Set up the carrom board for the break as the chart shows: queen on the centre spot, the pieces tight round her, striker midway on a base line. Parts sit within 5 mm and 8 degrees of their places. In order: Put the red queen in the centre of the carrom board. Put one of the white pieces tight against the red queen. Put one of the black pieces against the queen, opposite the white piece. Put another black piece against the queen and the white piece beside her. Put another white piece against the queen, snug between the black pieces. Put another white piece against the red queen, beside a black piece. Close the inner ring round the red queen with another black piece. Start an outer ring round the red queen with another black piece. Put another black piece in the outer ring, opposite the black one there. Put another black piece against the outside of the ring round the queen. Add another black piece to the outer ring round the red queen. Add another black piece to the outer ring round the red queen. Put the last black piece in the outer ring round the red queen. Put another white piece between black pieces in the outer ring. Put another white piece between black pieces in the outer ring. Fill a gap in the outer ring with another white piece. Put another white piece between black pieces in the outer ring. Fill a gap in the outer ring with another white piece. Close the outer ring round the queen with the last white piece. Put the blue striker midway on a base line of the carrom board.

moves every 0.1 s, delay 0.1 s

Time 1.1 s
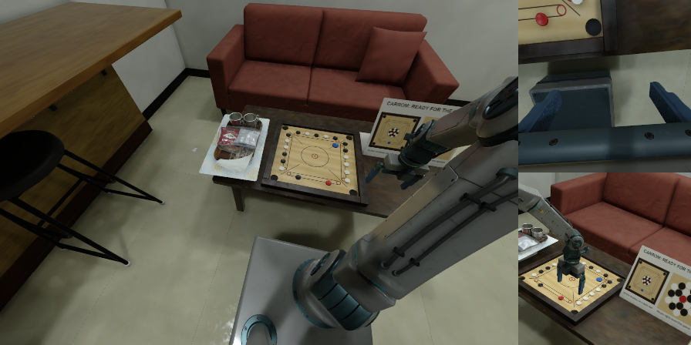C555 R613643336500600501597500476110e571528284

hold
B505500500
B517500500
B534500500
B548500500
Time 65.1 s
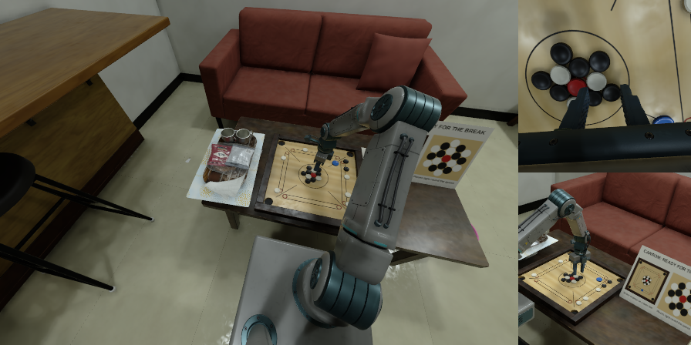C555 R578687391500600500551500586038e577565330

R550502515500512500500
R550502515500513500500
R550503515500513500500
R550503515501512500500
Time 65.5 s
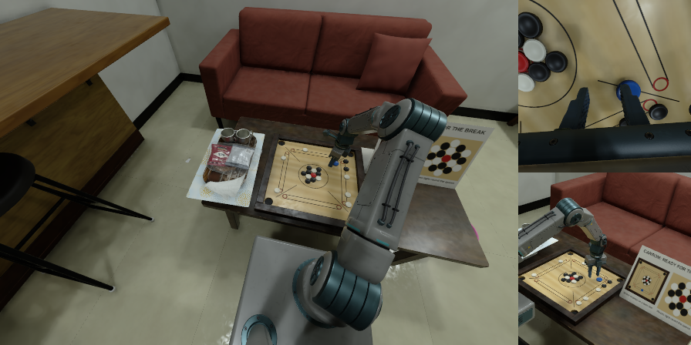C555 R599687397500600499565501576038e586573330

R550504514501512500500
R547504513500512499500
R530503509500508499500
R511501504
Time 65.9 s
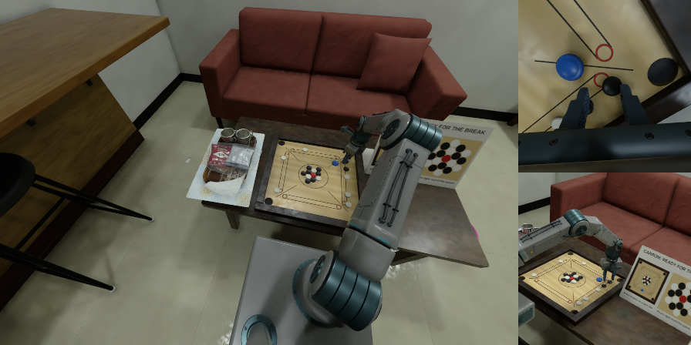C555 R617689402500600500576500565038e592584332

hold
R500500500
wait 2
R500507500
R500513500
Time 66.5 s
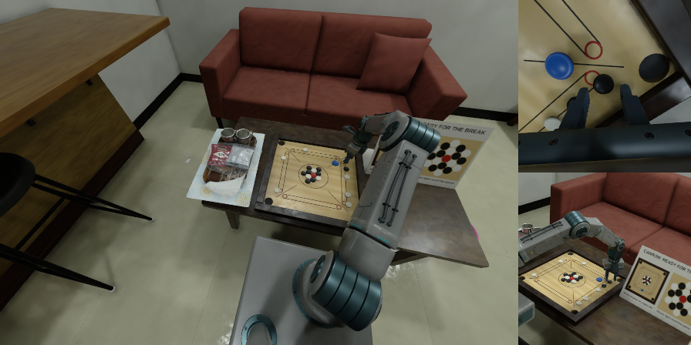C555 R617689402500600500576500565038e592585332

R499513499
R500505500
R500501500
hold
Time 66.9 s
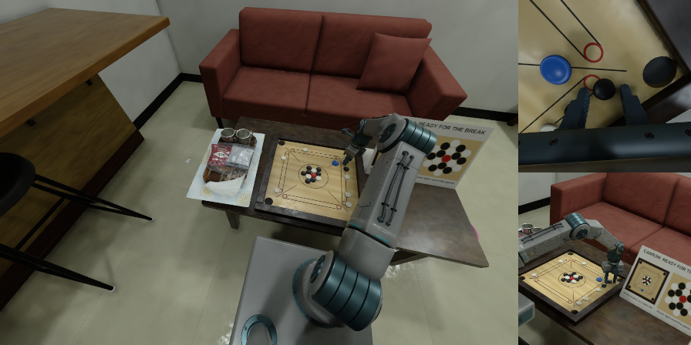C555 R617693402500600500576500565038e592587332

R500500500500500500486
R500500500
hold
hold
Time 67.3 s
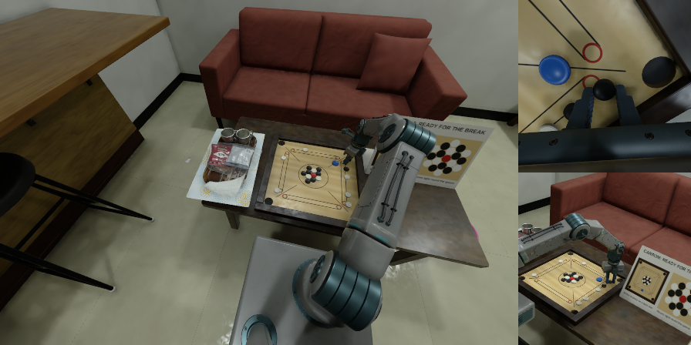C555 R617693402500600500576500565027e592587333

R500500500500500500495
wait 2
R490488492
R479479485500499500500
R471479479500492500500
R467492476499486501500
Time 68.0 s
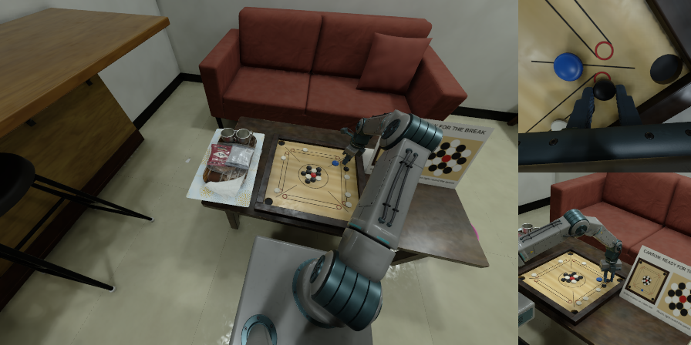C555 R612688398501600501575499566027e590576330

R465498474500482501500
R465499474500481500500
R466501474500481500500e494480491
R465503475499481500500e494484492
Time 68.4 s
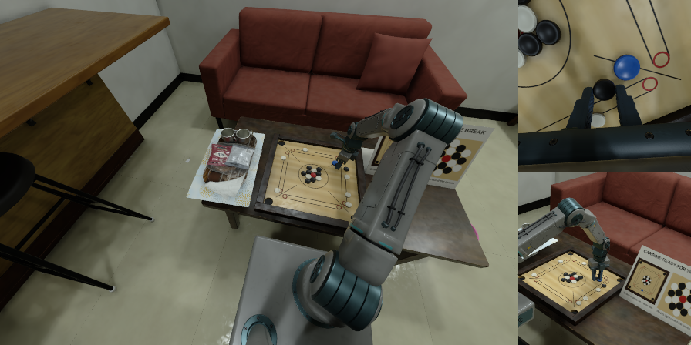C555 R598687388500600500556499583027e586566325

R465504475500481500500e492486494
R467505476500483501500e490488497
R479503484500489501500e494492498
hold
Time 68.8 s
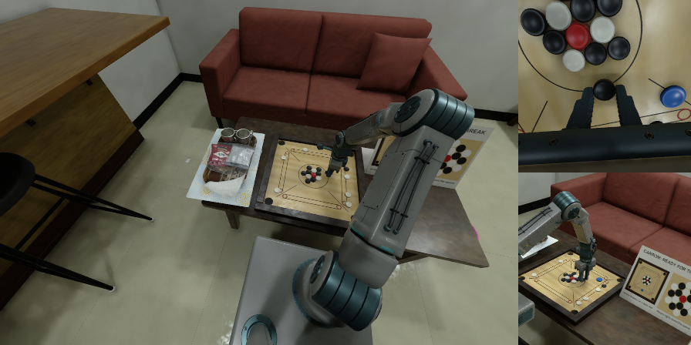C555 R584689378500600500534500594027e583561324

hold
hold
R499507500
R498514500
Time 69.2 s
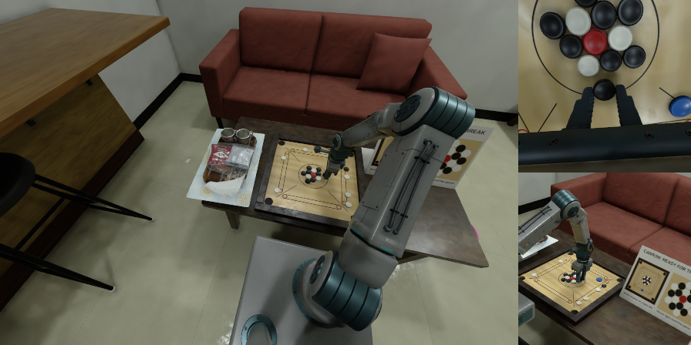C555 R583689378500600500532500595027e583561324

R497513500
R498506501
R498501501
R499501500500500500511
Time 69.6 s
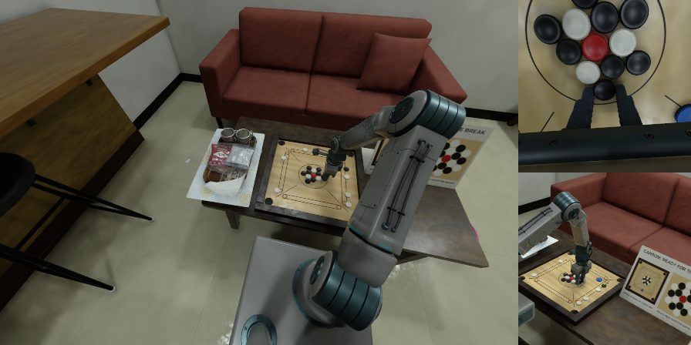C555 R582693378500600500532500595027e583564326

hold
R500500500
hold
hold
hold
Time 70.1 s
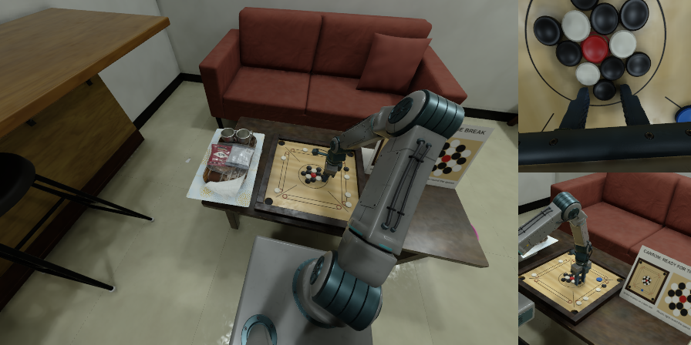C555 R582693378500600500532500595038e583564326

hold
hold
hold
R499500500
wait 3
R510488498
R521478499500501500500
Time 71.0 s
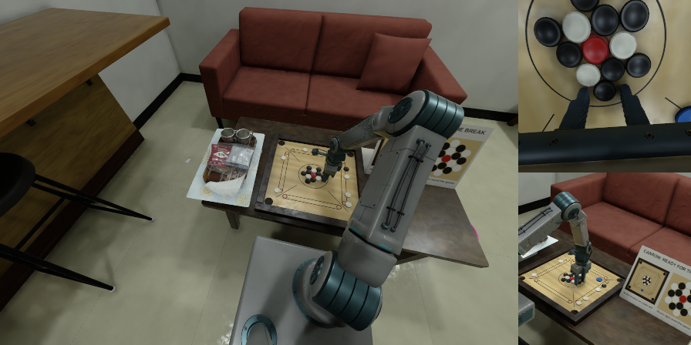C555 R582693378500600500532500595038e583563325

R533481506500507500500
R539492515499514500500
R544500520499517500500
R545502521500518500500
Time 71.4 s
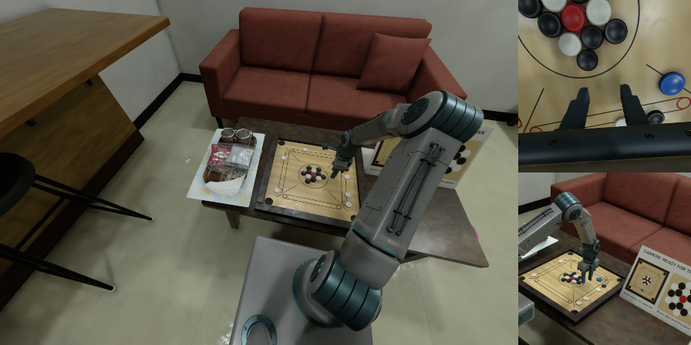C555 R596687381500600500544500590038e589565322

R544505521500518499500
R541506519500516499500
R526504512501510500500
R511502504501504500500
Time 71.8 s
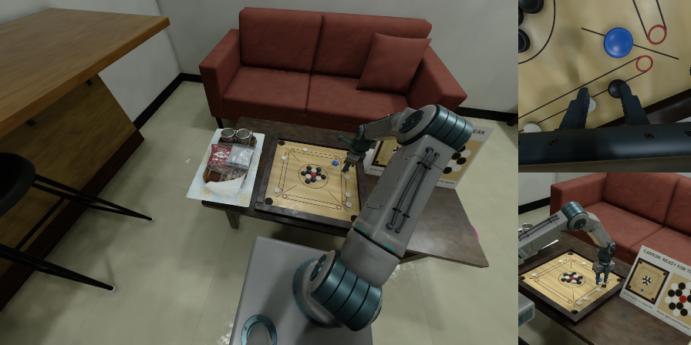C555 R613689389500600499564501577038e595574325

hold
hold
R500507500
R500513501
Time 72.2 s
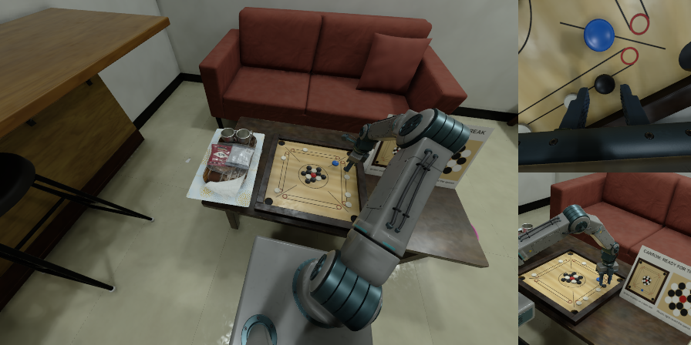C555 R614689389500600500565500576038e595574325

R500513500
R499506500
hold
hold
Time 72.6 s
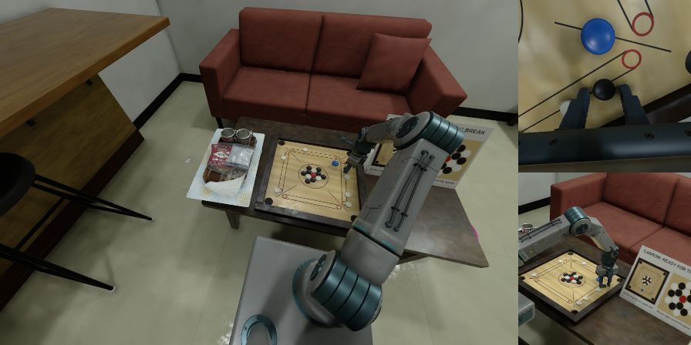C555 R614693390500600500565500576038e595577326

R500500500500500500486
hold
hold
hold
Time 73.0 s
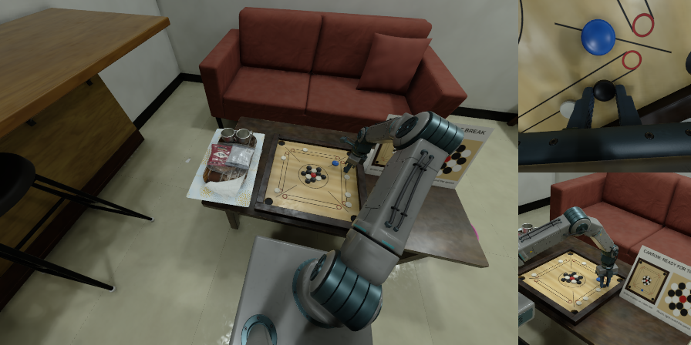C555 R614693390500600500565500576027e595577326

hold
R500500500500500500496
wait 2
R489488494
R477479487500501500500
R466480481500507500500
R461492478499513500500
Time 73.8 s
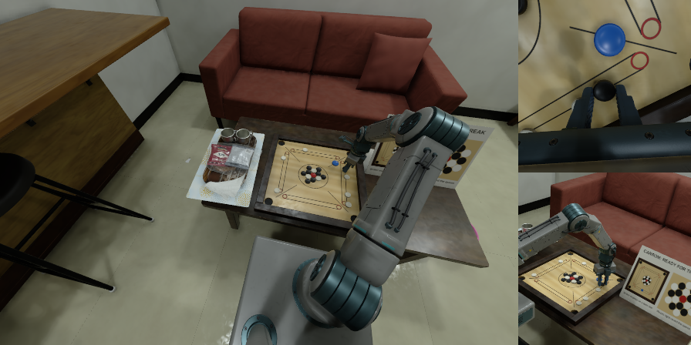C555 R608688386500600501566499575027e591568324

R457498477499516500500
R457499476500517500500
R458501476500517500500
R458503476500517500500
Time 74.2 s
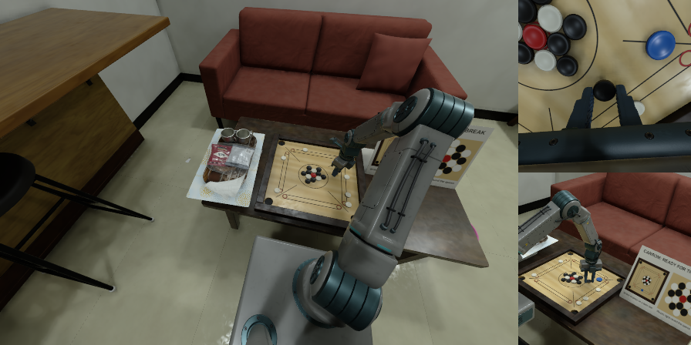C555 R590687377500600501582500558027e579558324

R457504476499517500500
R460505477499516500500
R474503485500510500500
hold
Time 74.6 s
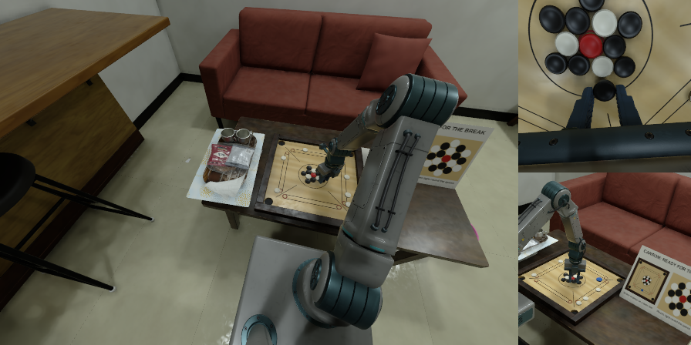C555 R574689368500600500593500537027e568553325

hold
hold
R500508501
R499515502
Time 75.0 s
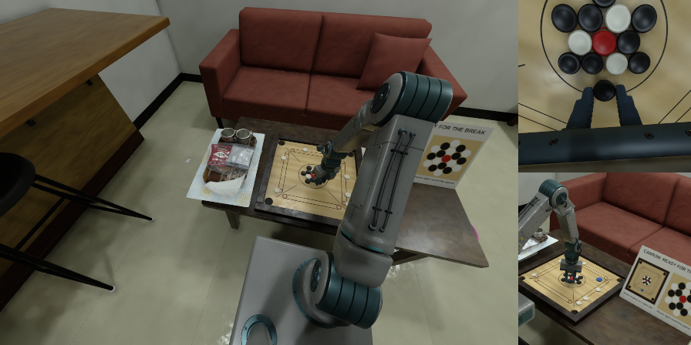C555 R573689367500600500593500536027e568554325

R499513503
R499506503500500500500
hold
R500501501500500500511
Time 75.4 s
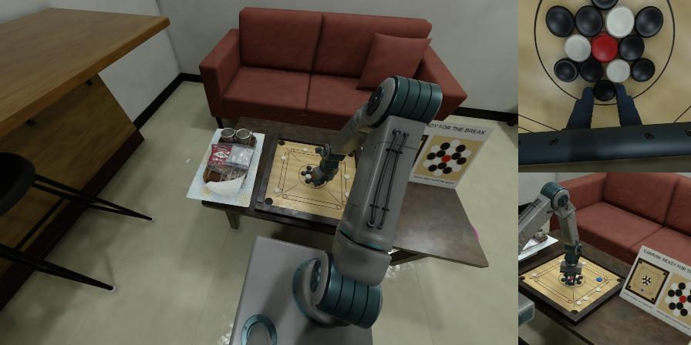C555 R572693368500600500593500536027e568557328

hold
hold
hold
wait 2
R507488490
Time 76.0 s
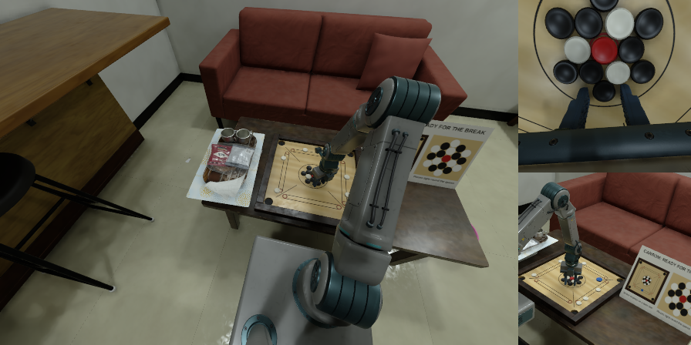C555 R572693368500600500593500536038e568557328

R514478480
R523480473
R528492471
R532498469
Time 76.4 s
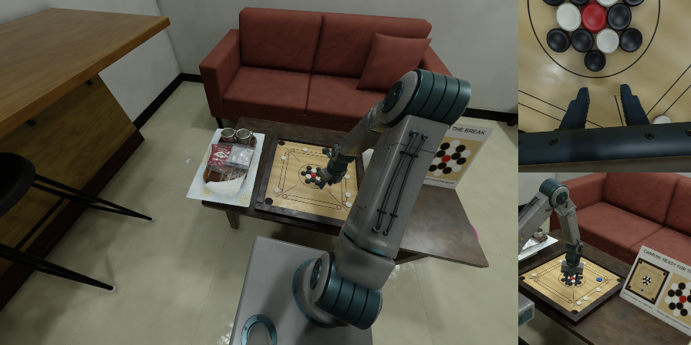C555 R581687358500600500593500536038e573550319

R532500469
R532501469
R532503469
R532504469
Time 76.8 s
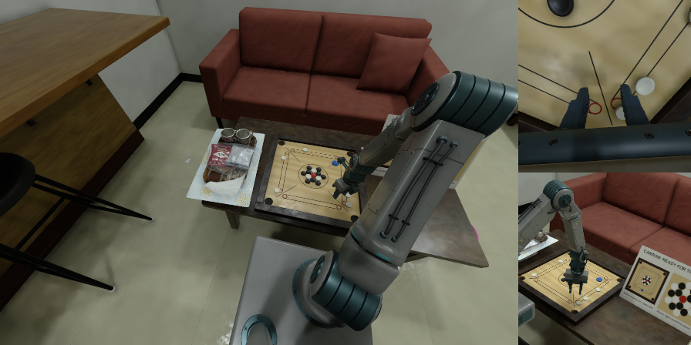C555 R594687346500600500593500536038e582548312

R529505471
R519504482
R507502493
hold
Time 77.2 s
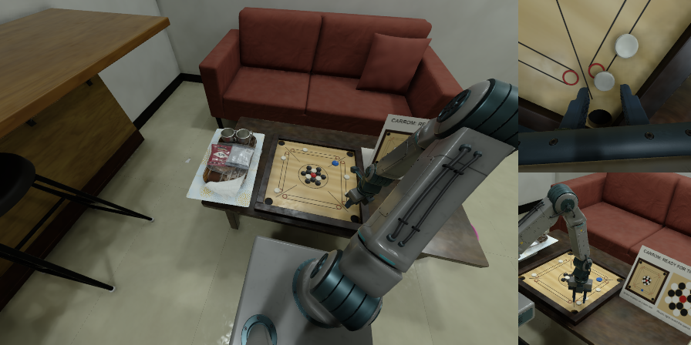C555 R602689337500600500593500536038e588549307

hold
R500507500
R500513500
R500512500
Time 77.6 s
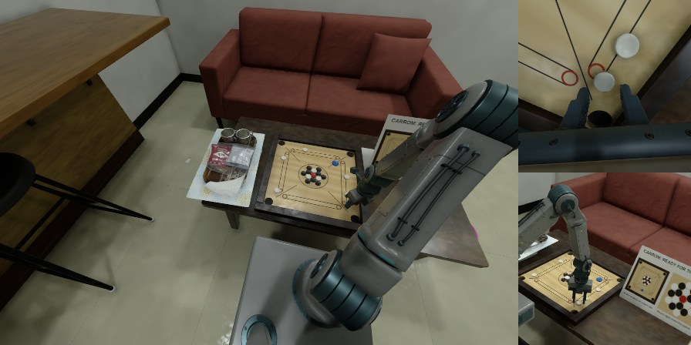C555 R602692337500600500593500536038e589551309

R501506500
hold
hold
R500499500500500500486
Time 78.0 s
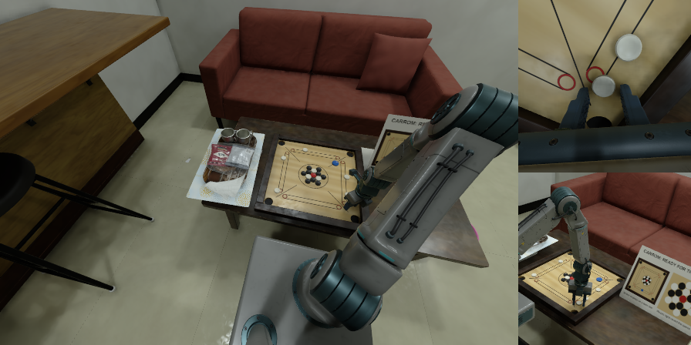C555 R602693337500600500593500536038e590552310

hold
R500500500
hold
R500500500500500500495
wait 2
R493489510
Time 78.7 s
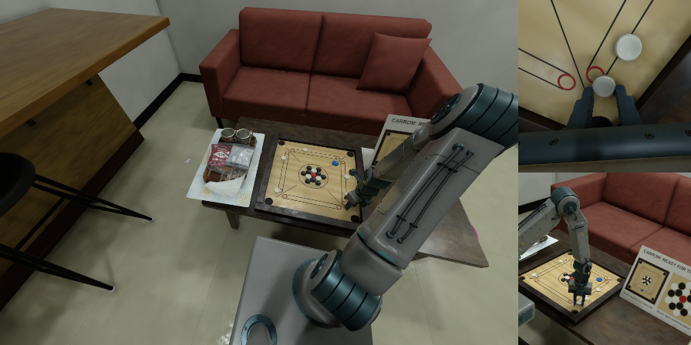C555 R602693337500600500593500536027e590552310

R486479521500499500500
R481481529500494500500
R480492531500488500500
R479499531500485501500
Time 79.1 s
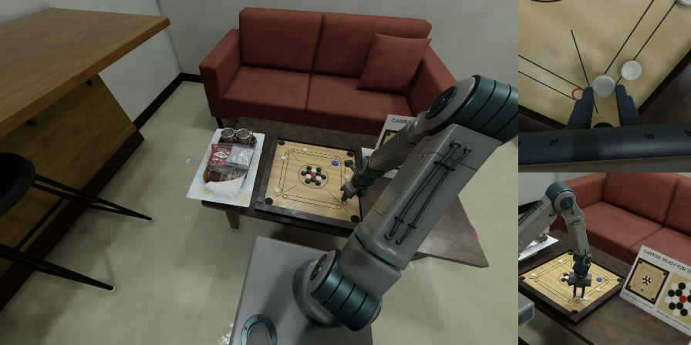C555 R595687348500600500590500544027e584549312

R479500531500485500500
R479501531500485500500
R479503531501485500500
R480505531501485500500
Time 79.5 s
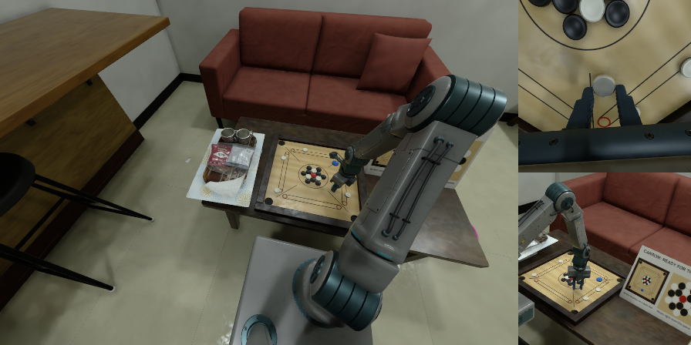C555 R587687361500600500578500562027e580552318

R481505529500486500500
R487504518500491500500
R495501507
hold
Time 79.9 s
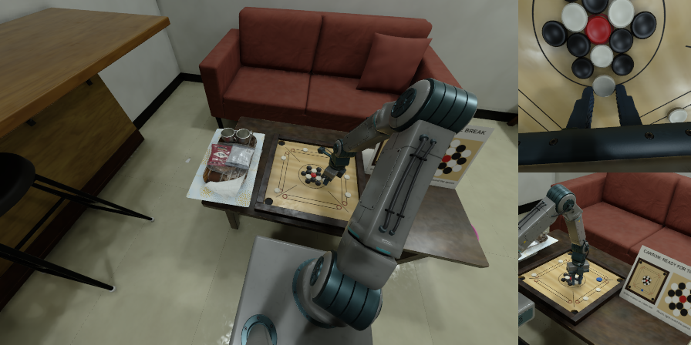C555 R582689369500600500569500572027e578556322

hold
R500507500
R499514501
R498513501
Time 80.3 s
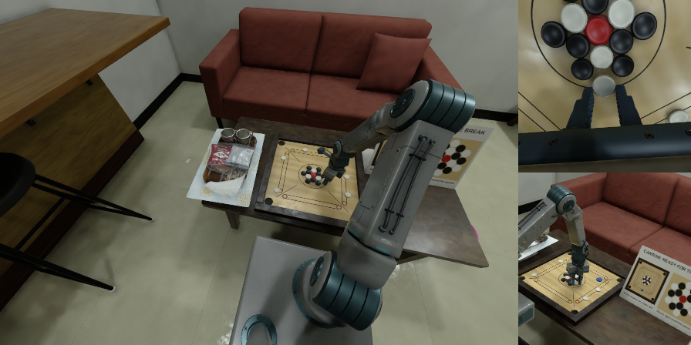C555 R581692369500600500569500572027e578558323

R498506502
R499501501
R499500501500500500511
hold
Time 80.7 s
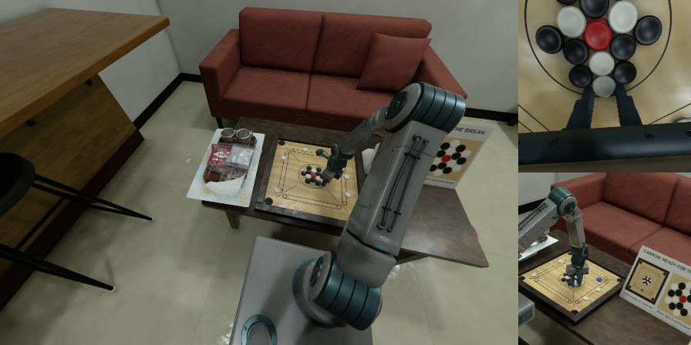C555 R581693369500600500569500572038e578559325

R500500500
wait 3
R510489493
R522479486500501500500
R533481478500506500500
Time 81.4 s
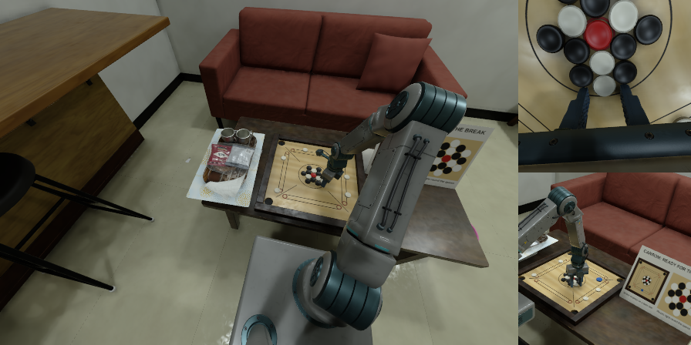C555 R584690367500600500569500572038e580555320

R537493475500511500500
R540502473499514500500
R538506475500514500500
R524506484500509500500
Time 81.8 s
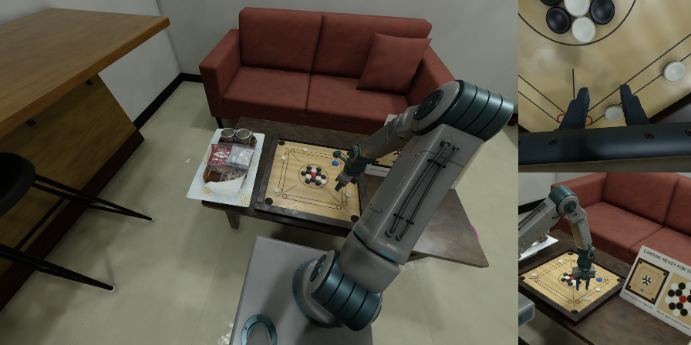C555 R599688357500600500580500561038e588554314

hold
hold
R500500500
R500501500
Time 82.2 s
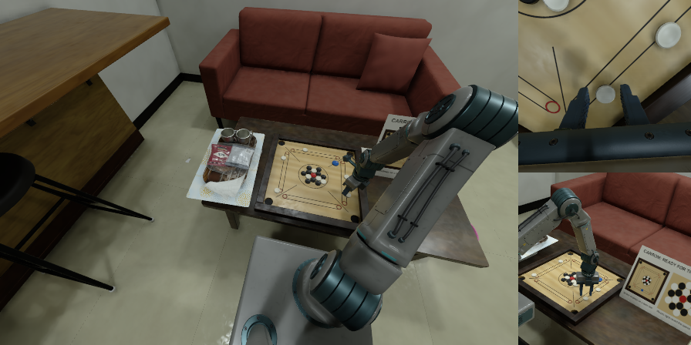C555 R603689354500600500583500556038e589554313

R500507500
R500513500
R500512500
R500506500
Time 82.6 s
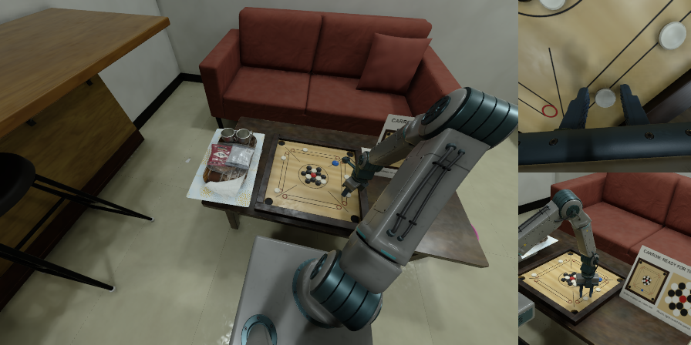C555 R603693354500600500583500556038e590557315

hold
hold
R500500500500500500486
hold
hold
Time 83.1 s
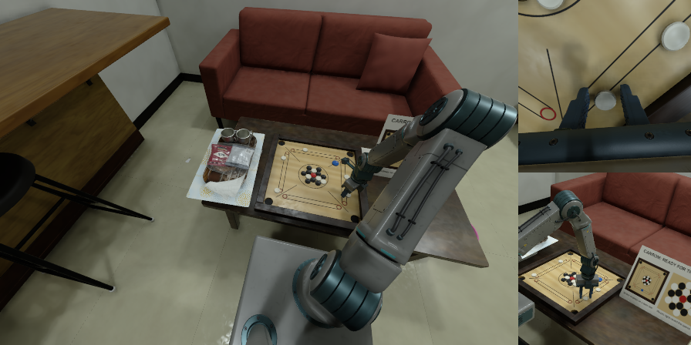C555 R603693354500600500583500556027e590557315

hold
hold
R500500500500500500495
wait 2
R490488508
R479479517
R468481526500497500500
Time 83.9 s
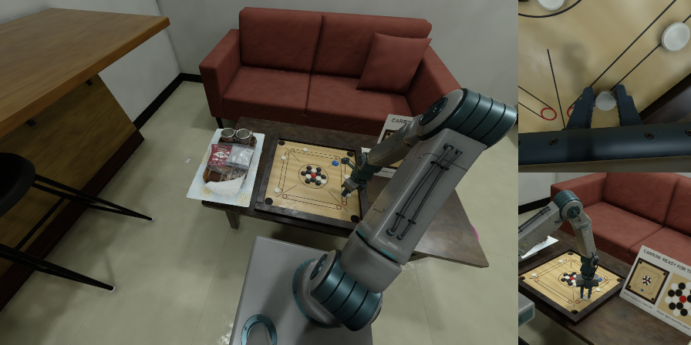C555 R600690357500600500583500556027e587554315

R463493530500495500500
R459498533500494500500
R458499533500494500500
R459500533500494500500
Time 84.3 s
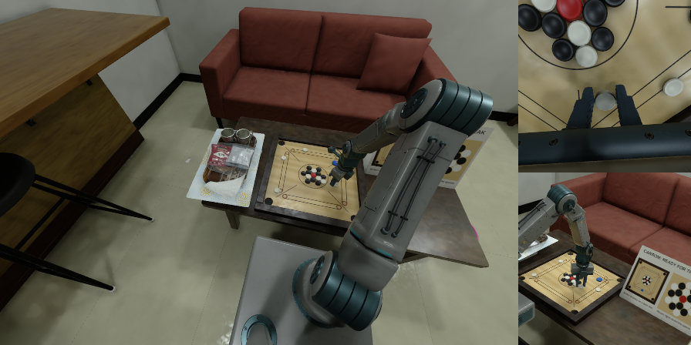C555 R585687369500600500579500562027e577555322

R459502533500495500500
R459502534500495500500
R458503534500494501500
R458504533501494501500
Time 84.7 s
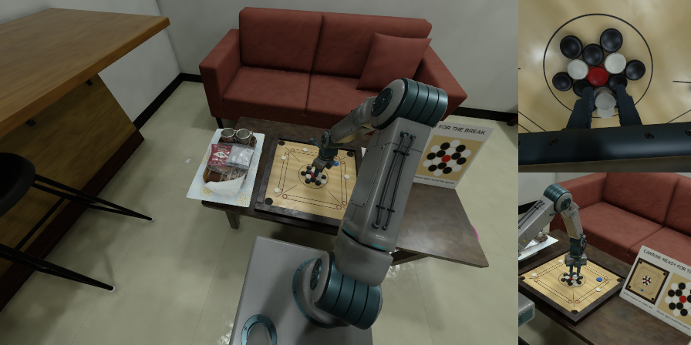C555 R568687383500600500574500568027e568560330

R462505530501495500500
R475503520
R490501508500498500500
hold
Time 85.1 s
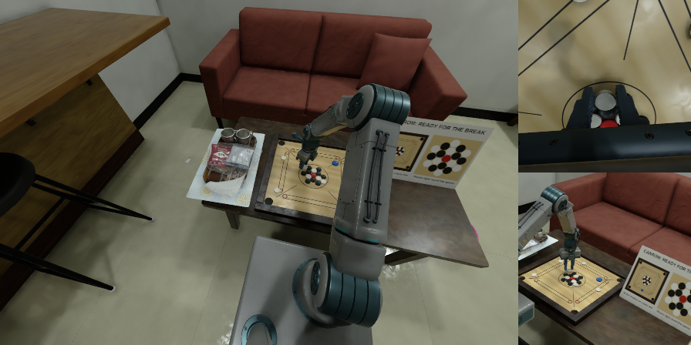C555 R555689393500600500570500572027e562565335

hold
R501508499
R502514499
R503513498
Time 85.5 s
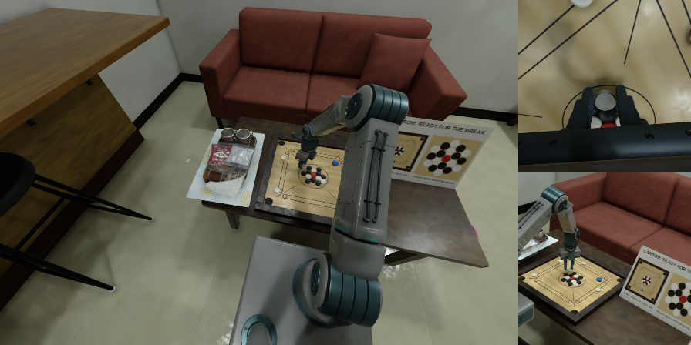C555 R555691393500600500569500572027e563567336

R503505498
hold
R501501499500500500511
hold
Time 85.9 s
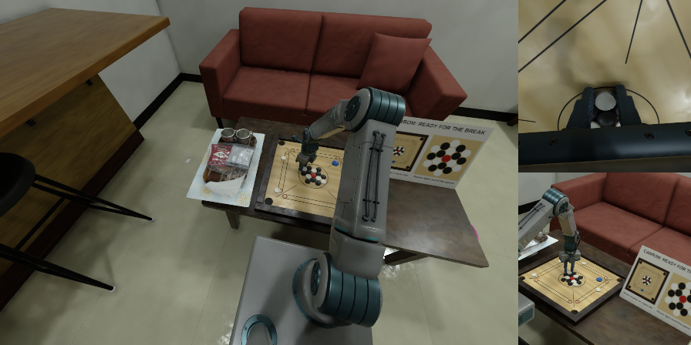C555 R556693393500600500569500572027e563567336

hold
hold
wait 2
R490488508
R480479516500501500500
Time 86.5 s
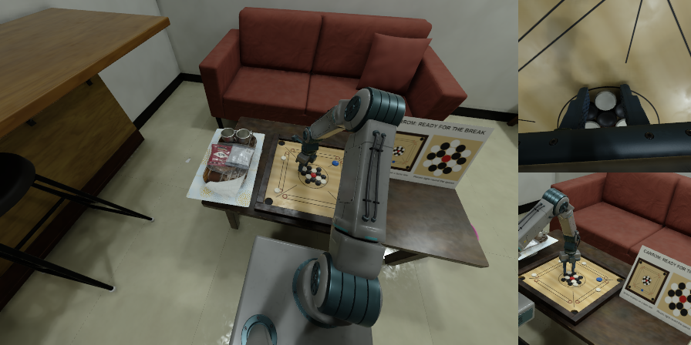C555 R556693393500600500569500572038e562567336

R471481522500508500500
R470492523500515500500
R468499524500519500500
R469501525500520500500
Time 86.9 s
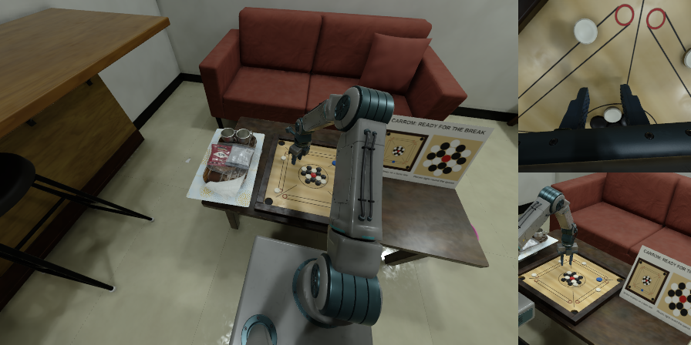C555 R545687402500600500578500562038e553569339

R468504525500520500500
R471506523500518499500
R481505514500511499500
R493502505
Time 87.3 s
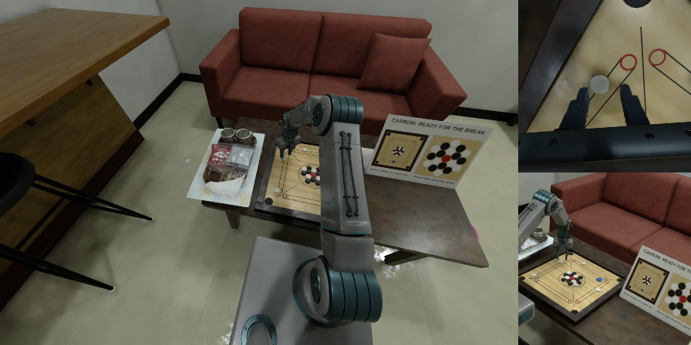C555 R532689411500600500592500539038e543576343

hold
R500500500
R500501500
R500507500
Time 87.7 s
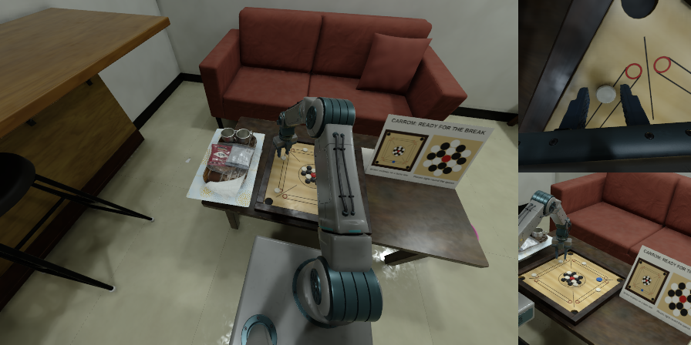C555 R532689412500600500592500538038e543577344

R500513500
R500512500
R500506500
R500502500
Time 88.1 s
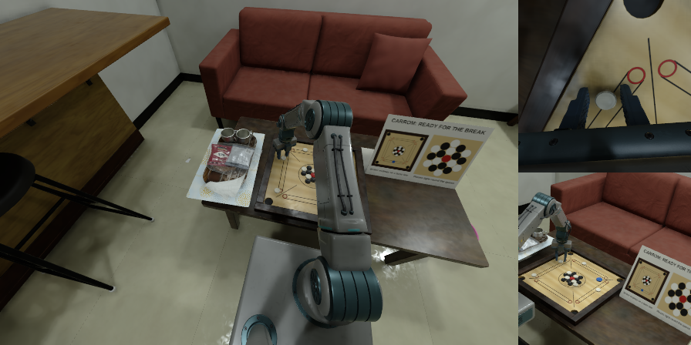C555 R532693412500600500592500538038e543579345

hold
R500500500500500500486
hold
hold
